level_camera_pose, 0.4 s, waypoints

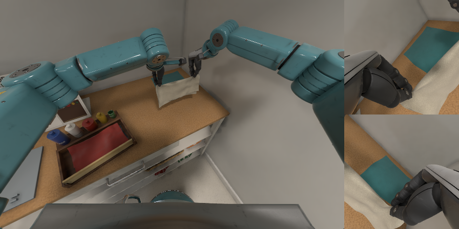R 106 329 520, 0 100 1, -47 -1 88, 0, tips 15 33 124, 21 45 124, 7 44 124. L -60 329 446, 0 100 1, 26 1 -97, 0, tips 15 -38 124, 22 -46 124, 3 -44 124. Base. Head 0 52. Camera 1359, 0 79 62, 100 0 0
R526582380500600501453499588000t500500500i500500500m500500500 L485582361500600501526501403000t500500500i500500500m500500500 B500500500 E500500

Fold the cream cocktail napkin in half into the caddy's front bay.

R524575377500600501455499589000t502522492i498487493m499494497 L482575360500600501522501402000t503479492i498514493m501506497 E499500
